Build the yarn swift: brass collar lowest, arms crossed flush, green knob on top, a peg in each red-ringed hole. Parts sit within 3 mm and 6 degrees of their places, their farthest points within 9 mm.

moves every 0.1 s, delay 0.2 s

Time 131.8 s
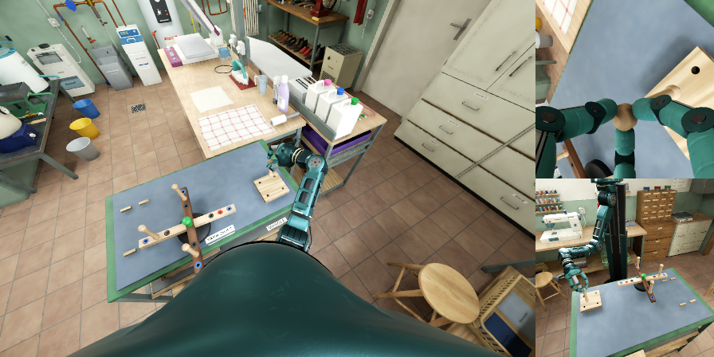C555 R500651376447575539541564435017t500484652i515508651m485509652e514638284

R458488461500497501500
R458489461500497501500
R458489461500497501500
R458489461500497500500
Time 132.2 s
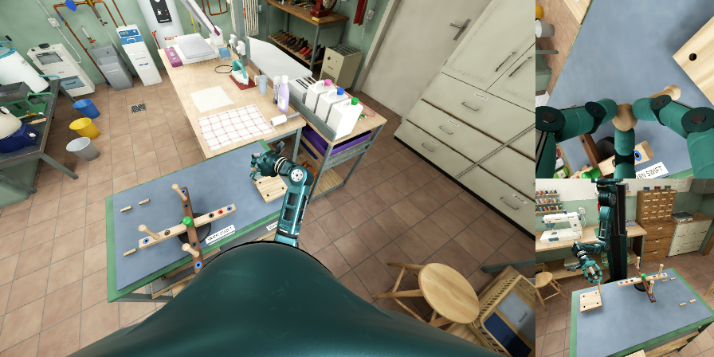C555 R482646361445575538543564436017t500484652i515508651m485509652e505645271

R458488461500497500500
R458489461499497501500
R459489462499497501500
R461491465500497501500
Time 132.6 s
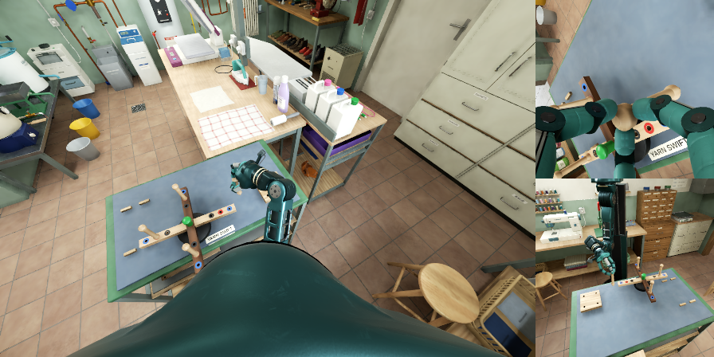C555 R465642345444575536545564438017t500484652i515508651m485509652e499648260

R467494470500497500500
R478501479
R489506489
R496505496
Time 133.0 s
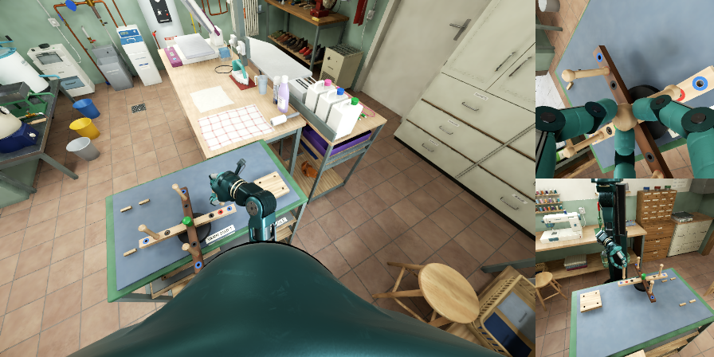C555 R451640332443575533548563439017t500484652i515508651m485509652e497649252

R499502499
hold
hold
R500506501499500501500
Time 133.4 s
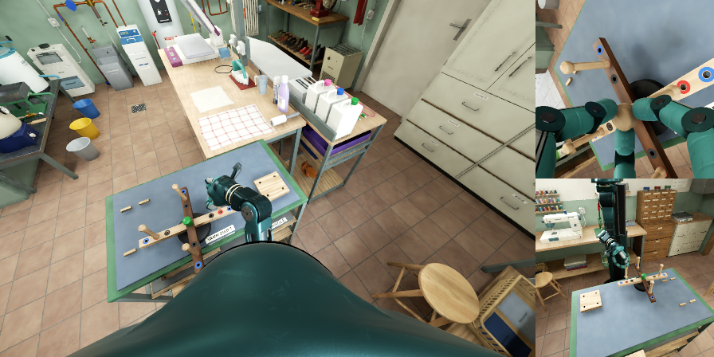C555 R450641331443575533547563439017t500484652i515508651m485509652e497649249

R500513501499500502500
R500518502498500503500
R500518501
R501515501499500501500
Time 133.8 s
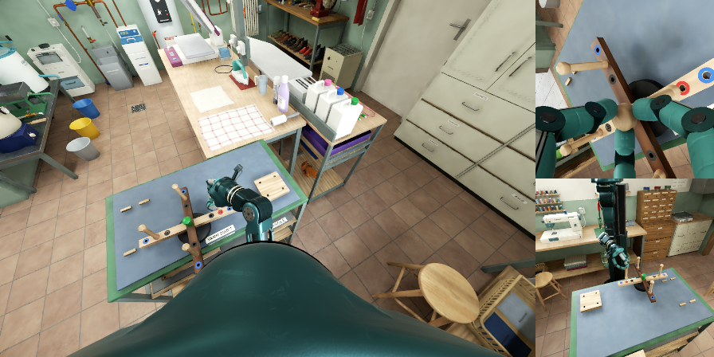C555 R450645332441574532546564438017t500484652i515508651m485509652e497650247

R501511501499500501500
R502509501499500502500
R503507501499500503500
R503507501499500503500
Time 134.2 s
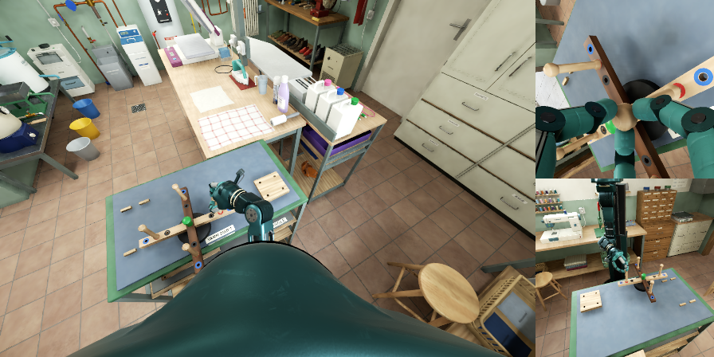C555 R451651332439573531544564437017t500484652i514508651m485509652e498650245

R503506501499500502500
R502504501
Ri475486483
hold
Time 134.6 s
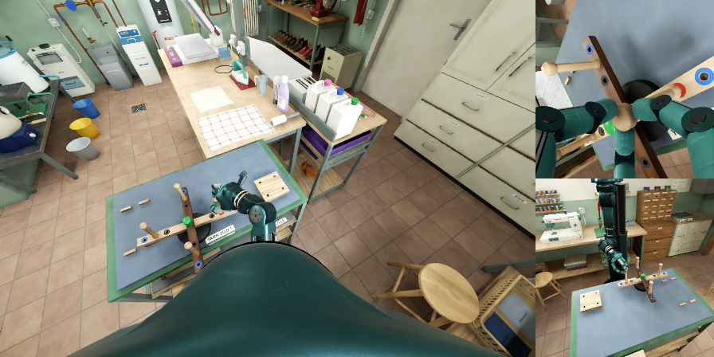C555 R451652332437571530542565436017t500483652i514508651m485509652e497650244

hold
R500505500499500500500
R500508500
R500511501499500501500
R500512501
R500513501
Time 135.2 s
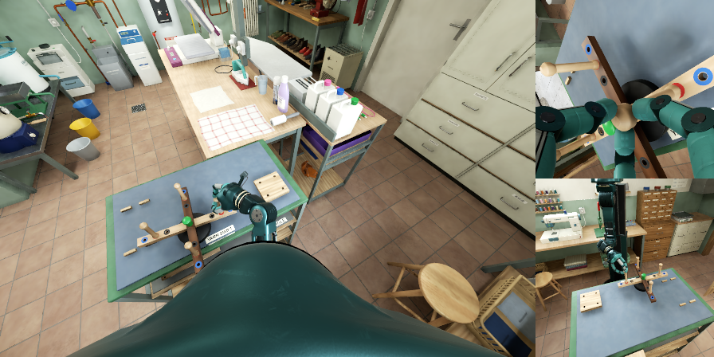C555 R451654333436570530541565436017t500483652i514508651m485509652e497650244

R500513500499500500500
R499510500
R499507500
hold
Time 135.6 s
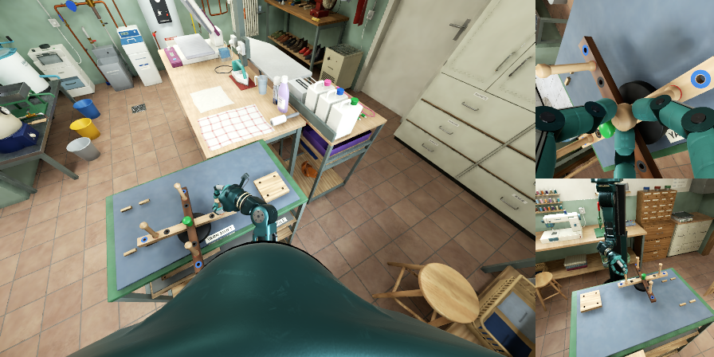C555 R452656333434569530540565436017t500483652i514508651m485509651e497650243

hold
R498502500500500499500
R497499500501500498500
R496496499502500497500
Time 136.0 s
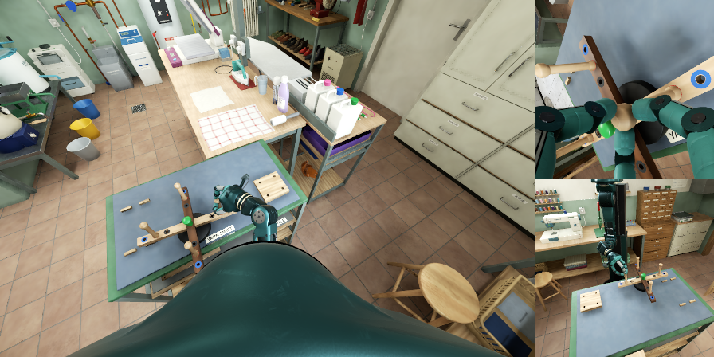C555 R452656333435570530540565436017t500483652i514508651m485508651e497650242

R495495499502500496500
R496494498502500496500
R497495498502500497500
R498497499
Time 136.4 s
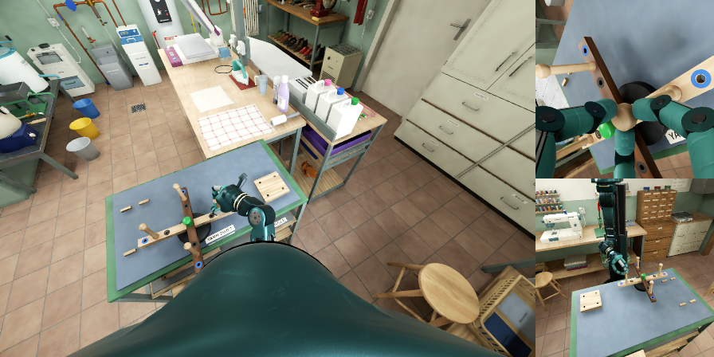C555 R450654332438572532544565438017t500483652i514508651m485508651e498650242

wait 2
Rt500516492i481489489m520488487
Rt500506498i493496497m507496497
Rt500499500i501500500m499500500
Rt500499500
Rt500498499i501501499m499501499
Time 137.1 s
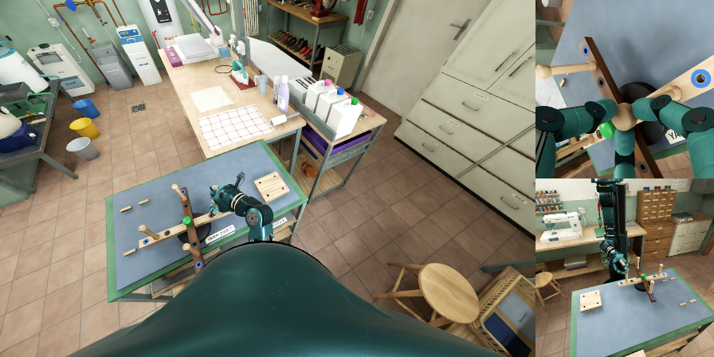C555 R450654332439572532544565438021t500481652i516509652m484509652e498650242

Rt500498499i501501499m499501499
Rt500494500i505503500m495503500
Rt500492501i508504501m492505501
Rm493504501
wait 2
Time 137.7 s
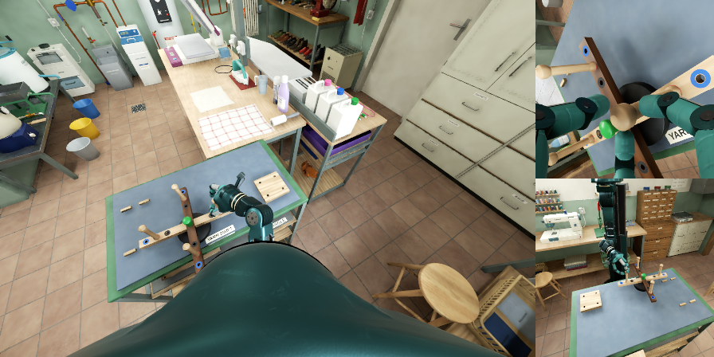C555 R450654332439572532544565438037t500473652i522513652m477513652e498650242

Rt500499500
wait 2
R501498499
R505494497
R509490496
R510488495
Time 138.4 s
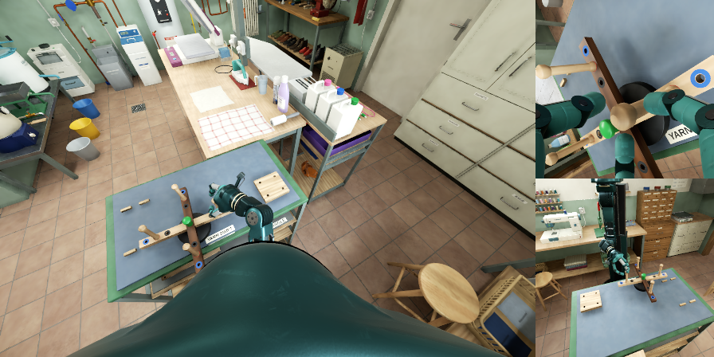C555 R450653332439572532544565438040t500472653i524514652m475514652e498650242

R510488495
R506492497
hold
R500500500
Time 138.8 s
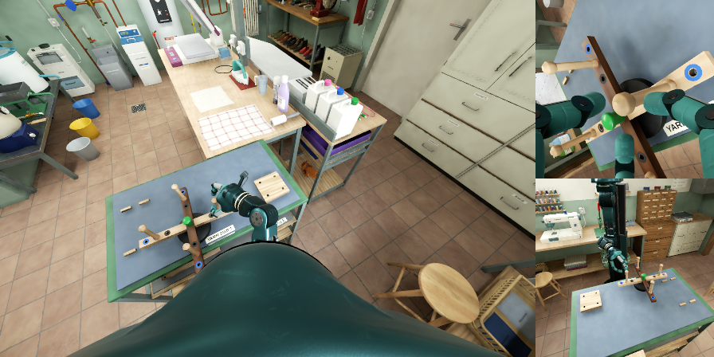C555 R454648330439572533544565438040t500472653i524514652m475514652e497650242

hold
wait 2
R497498495500499498500t500505500i496498500m504498500
R493496489499497497500
R485494480499494495500t500505500i496498500m504498500
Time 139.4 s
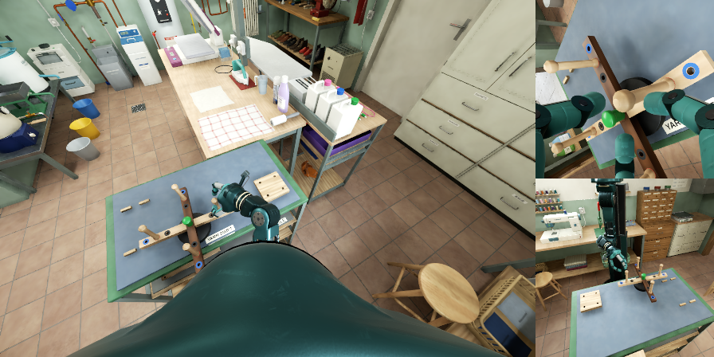C555 R454648329439573532545565439039t500472653i524514652m476514652e497650242

R477494474498492493500t500505500i496498500m504497500
R466500472498490490500t500505500i496498500m504498500
R457506476498489489500t500505500i496498500m504498500
R452513485498489489500t500505500i496498500m504497500
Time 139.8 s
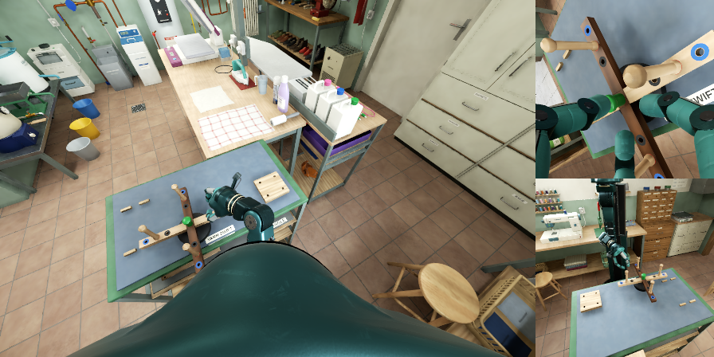C555 R445647319444579524558558442027t500479653i519511652m481511653e498650243

R452518495497489490500t500505500i496498500m504497500
R456519506497490491500t500505500i496498500m504497500
R463518512498492492500t500505500i496498500m505497500
R476515511499494494500t500505500i496498500m505497500
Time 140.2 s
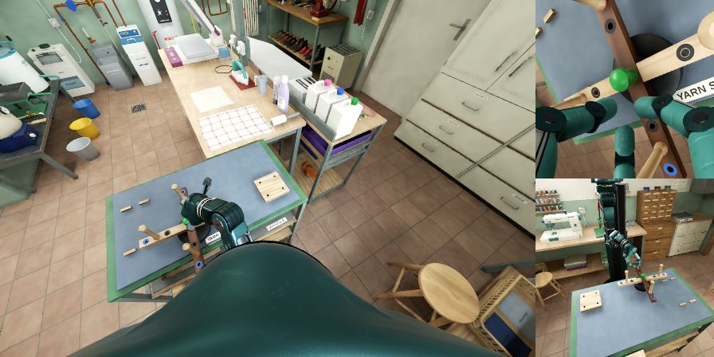C555 R428653316453587514572547450017t500485653i515509652m485509653e493649253

R488512506499496497500t500505500i496497500m505497500
R497506502t500505500i496497500m505497500
R500502500t500505500i495497500m505497500
Rt500504500i495497500m505497500
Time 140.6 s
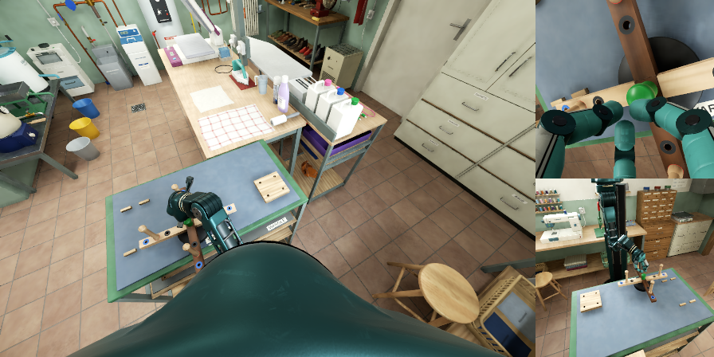C555 R420659319459591509579541454006t500491653i511506653m490506653e488648259

Ri495497499m505497499
R500501500t500504498i496498498m505497497
R500505500t500506497i494497497m507496496
R500511500
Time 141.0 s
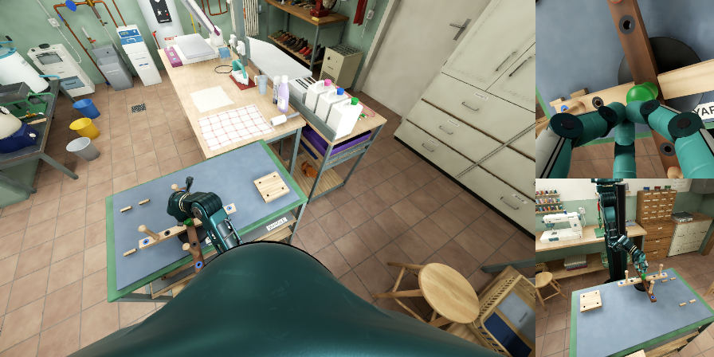C555 R419659319458590509579541454000t500493654i508504653m493504654e488648259

R500515500501500500500t500506497i494497497
R500516500
R500514500
R500511500
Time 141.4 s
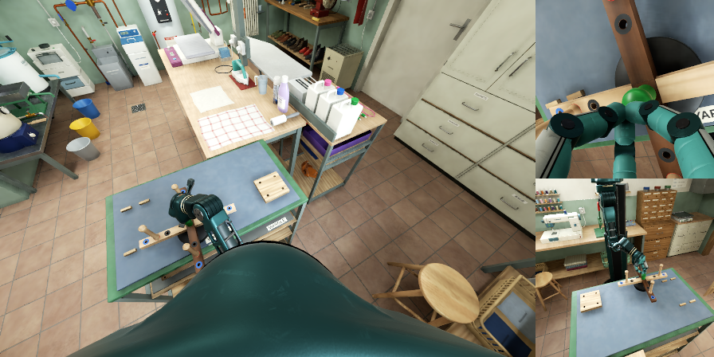C555 R419664319459590510579541455000t500493653i507504653m493504653e490649256

R500513499t500505497
R500514500m506497497
R500514500499500498500i496498498
hold
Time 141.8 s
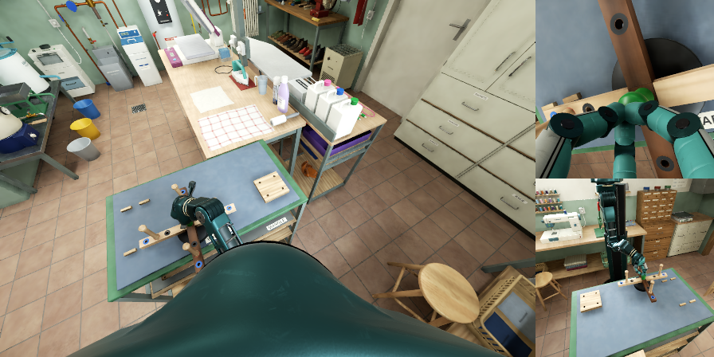C555 R419665320457590511578543455000t500493653i506504652m494504653e490649256

hold
R500507500t500504498i497498499m504498498
R501498500t500495500i505503501m496502500
R505484499499501498500t500478500i519511501m481511501
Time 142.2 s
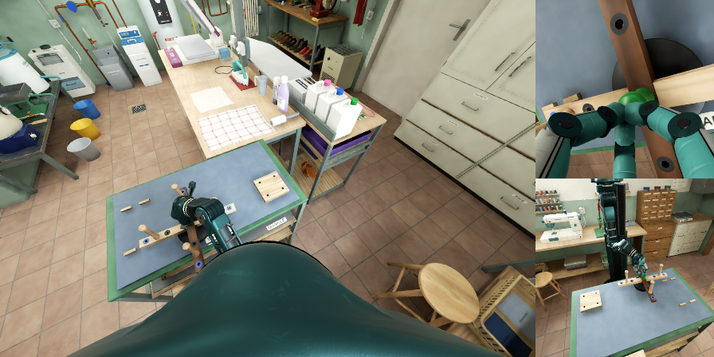C555 R419665320457590511578543455000t500493653i506504652m494504652e490649256

R512470498499504500500t500472499i528516500m472516500
R528466494500508500500t500472499i525514500m474515500
R543471492500512500500m484509499
R553479496500514500500
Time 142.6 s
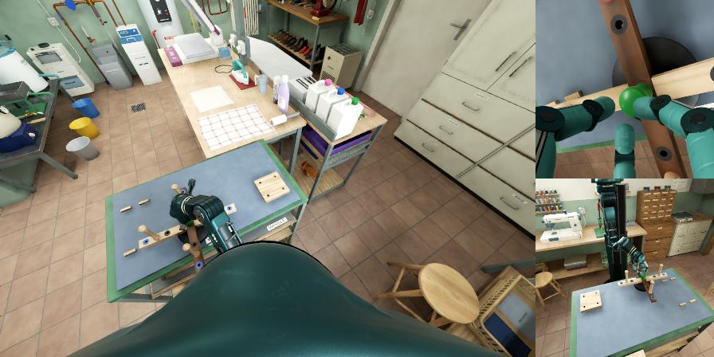C555 R425656318459590512576541450051t500467652i529517653m471517653e491649256

R556485503500515500500
R557491510500516499500
R556494516499516499500t500501500i499500500m501500500
R554497522499515499500
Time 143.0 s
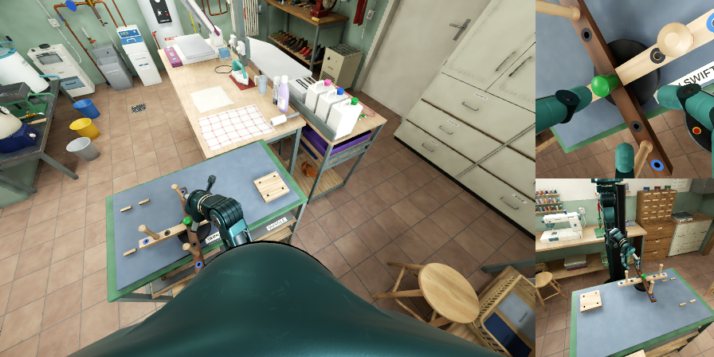C555 R447649319462590521564542436066t500459652i536521653m464521652e496649250

R552498528500515499500
R547500531500515499500
R539501531500513499500
R528501525500510499500
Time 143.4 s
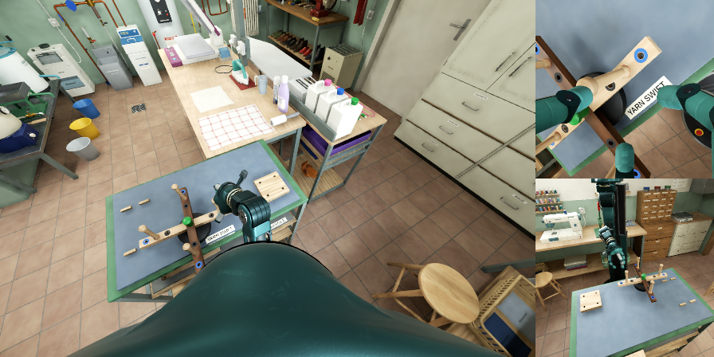C555 R468648329468591528549541423064t500460652i535520653m465520652e497649252

R517501517501506499500
R507500508501503500500
R502500502
hold
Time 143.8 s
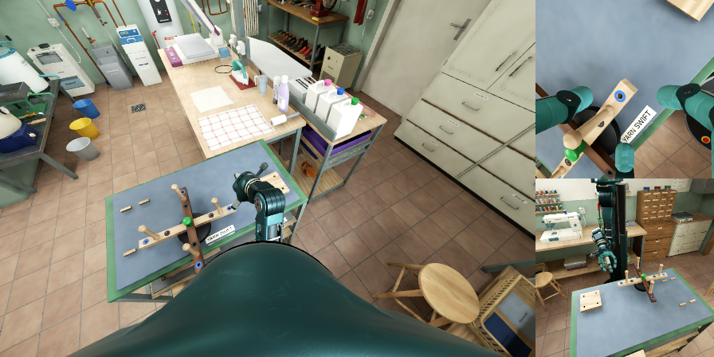C555 R477648336471591531541541419064t500460652i535520653m465520652e498649256

hold
hold
hold
hold
